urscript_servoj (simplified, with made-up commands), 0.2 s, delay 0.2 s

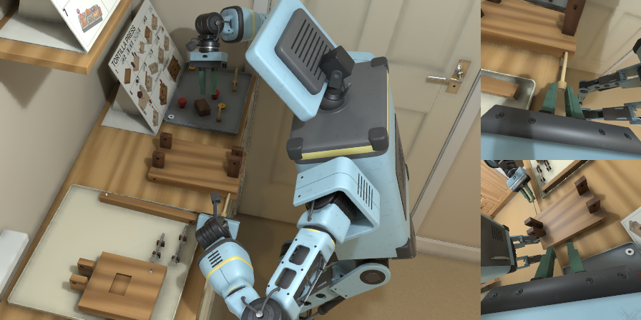R joints 105 58 -67 101 -58 86 -28, 463 -219 199, -16 62 -77, 93 -17 -33, 25. L joints 69 71 -70 133 -78 41 -50, 330 144 36, -1 -79 -62, -100 2 0, 17. Torso joints 428. Base. Camera 220 1237 1380, 5 -71 -71, -98 -18 10
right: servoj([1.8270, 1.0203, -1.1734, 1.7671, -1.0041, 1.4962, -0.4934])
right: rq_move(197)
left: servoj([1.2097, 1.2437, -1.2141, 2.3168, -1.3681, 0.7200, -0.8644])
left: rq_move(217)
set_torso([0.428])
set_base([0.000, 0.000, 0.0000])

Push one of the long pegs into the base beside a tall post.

right: servoj([1.8980, 1.0655, -1.2314, 1.9060, -1.1602, 1.4629, -0.0140])
left: servoj([1.2111, 1.2429, -1.2133, 2.3159, -1.3670, 0.7219, -0.8631])
left: rq_move(255)
